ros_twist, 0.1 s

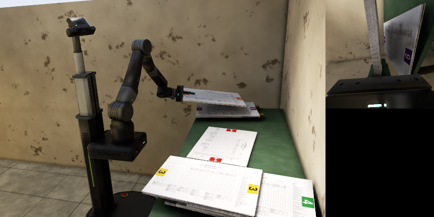R 423 449 994, 97 22 -14, -14 -3 -99, 10. Base. Camera 777 -1440 1562, -28 90 -33, 96 28 -6

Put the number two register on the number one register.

twist: {linear: {x: 0.015, y: -0.057, z: 0.004}, angular: {x: 0.00, y: 0.00, z: -0.08}}
gripper: {position: 0.000}
cmd_vel: {linear: {x: 0.000, y: 0.000}, angular: {z: 0.00}}
